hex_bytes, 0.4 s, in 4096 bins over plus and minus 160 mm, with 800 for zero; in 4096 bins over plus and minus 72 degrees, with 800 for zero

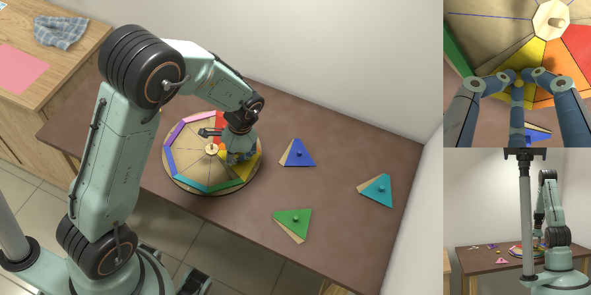R 38 989 597, -3 100 1, 51 1 86, 8, tips 0 -10 147, 12 7 147, -11 6 146. Base. Camera 1025, 0 84 54, 100 0 0

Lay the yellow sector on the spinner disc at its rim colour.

800800800800800800D2C8007338078B586381875B85E81E800800800
